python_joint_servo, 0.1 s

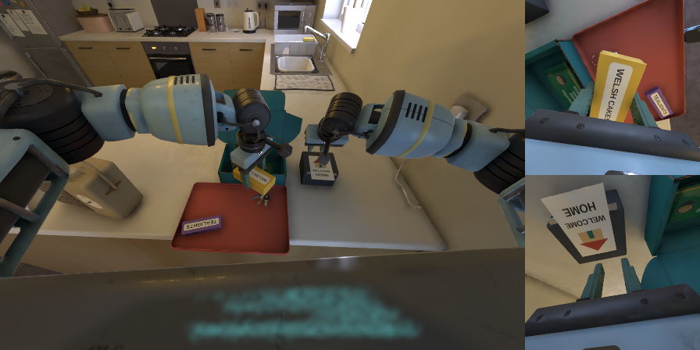R joints 92 43 -86 104 -122 79 -110, 546 -213 136, 49 -5 -87, 10 99 0, 30. L joints 106 12 -99 91 -84 82 -52, 431 2 134, 1 1 -100, -77 64 0, 56. Torso joints 513. Base. Head -3 49. Camera 96 -5 525, 66 -4 -75, -6 -100 0
right.servo_j([1.609, 0.752, -1.507, 1.821, -2.128, 1.384, -1.928])
right.gripper.move(0.030)
left.servo_j([1.845, 0.211, -1.736, 1.594, -1.461, 1.436, -0.900])
left.gripper.move(0.056)
torso.move(0.513)
base.move(0.000, 0.000, 0.000)
head.move(-0.056, 0.854)

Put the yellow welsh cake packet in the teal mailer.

left.servo_j([1.819, 0.197, -1.726, 1.431, -1.471, 1.455, -1.341])
left.gripper.move(0.054)
